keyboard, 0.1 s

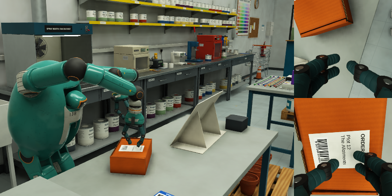R -61 521 1321, -6 100 1, 99 6 -14, 24, tips 0 -15 145, 12 25 149, -12 28 150. L -113 464 1553, 26 95 -14, -85 30 43, 10, tips 0 14 146, 12 -13 146, -12 -13 146. Base. Camera 1438, 0 23 97, 100 -1 0

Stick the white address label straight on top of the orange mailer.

R> a4 f4 w1 l1 x12 L> x1
